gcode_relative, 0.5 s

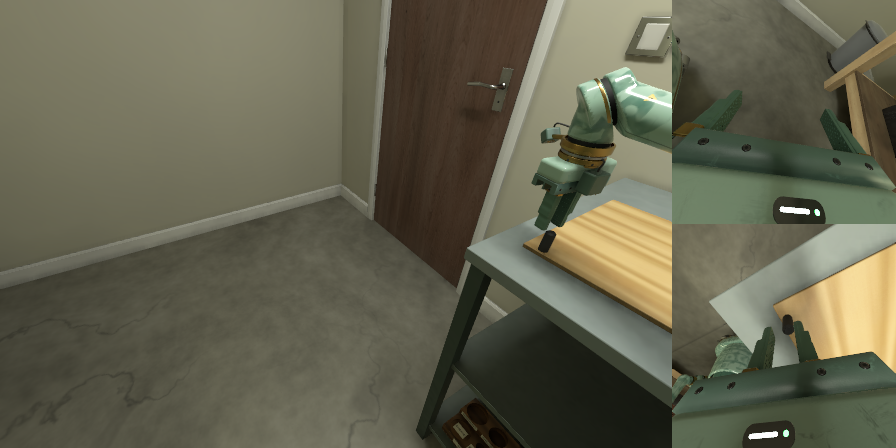R 580 -523 924, 0 0 -100, 3 -100 0, 28. L -113 357 383, -86 -8 -51, -27 91 31, 110. Base. Head -14 34. Camera 222 -22 1238, 80 -20 -56, -25 -97 0

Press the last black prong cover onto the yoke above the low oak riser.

T1 G91 G1 X-8.5 Y-4.0 Z-29.2 A0.0 B0.0 C-0.8 S28.0
